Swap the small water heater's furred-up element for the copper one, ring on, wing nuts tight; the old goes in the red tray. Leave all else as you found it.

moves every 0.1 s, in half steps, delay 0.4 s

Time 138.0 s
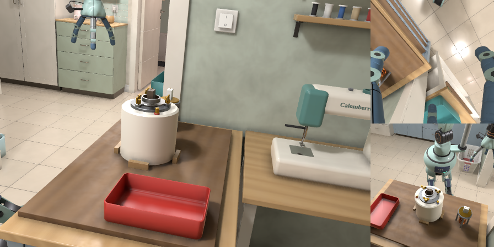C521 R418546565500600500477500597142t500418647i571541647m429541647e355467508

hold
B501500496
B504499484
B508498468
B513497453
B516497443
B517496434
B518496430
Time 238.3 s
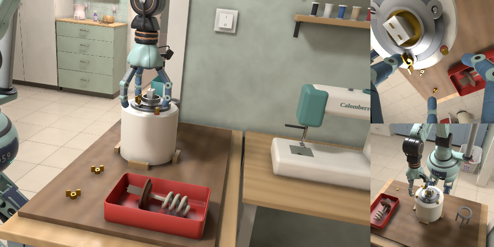C521 R477565469500600500533500406105t500439646i552530647m448530647e397477487

R450500522t500505501
R469500542t500502500
R496500550t500499500
R525500536t500495499
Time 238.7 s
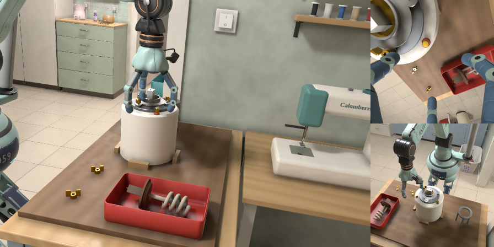C521 R479565461500600500533500406107t500436646i552530647m448530647e399479484

R547500512t500494499
R549500480t500494499
R538502455
R509502449
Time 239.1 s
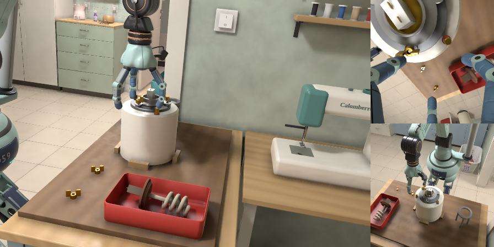C521 R473565468500600500533500406101t500445647i552530647m448530647e393475487

R478500459
R456498485t500505501
R448498514t500505501
R463498539t500503500
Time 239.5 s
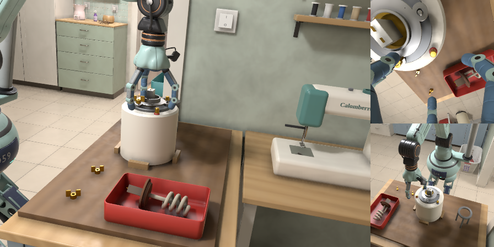C521 R481565465500600500533500406108t500434646i552530647m448530647e400480485

R489500551
R520500539t500496500
R543500517t500494500
R547502491t500494500
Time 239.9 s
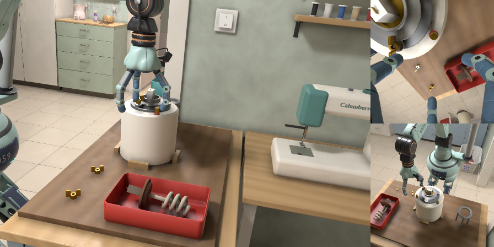C521 R474566462500600500533500405103t500441647i552530647m448530647e395476485

R539502471t500497500
R521500466
R506500471t500503500
R500500482t500506500
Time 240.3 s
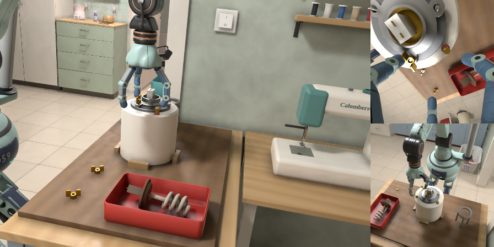C521 R476565470500600500533500406103t500441647i552530647m448530647e396477487

Rt500508501
Rt500510501
Rt500511501
R501498494500500500500t500511501
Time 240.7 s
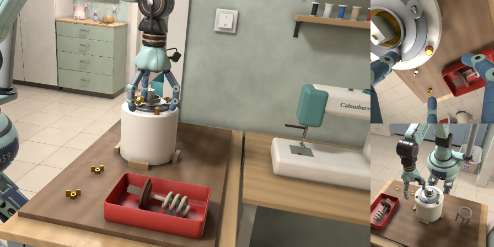C521 R481566464500600500533500406109t500433646i552530647m448530647e401480484

Rt500511501
R500486498t500510500
R498468500500498500500
R488466500500484500500t500500499
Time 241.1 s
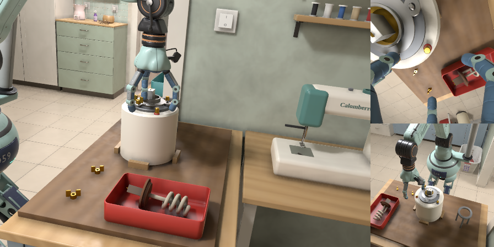C521 R481566464500600500533500405107t500435646i552530647m448530647e401480484

R473476494500464500500t500498500i498499500m502499500
R453486488500440500500t500507500i490494500m510495500
R434492482500418502500
R426498481500406502500t500509500i490494500m510494500
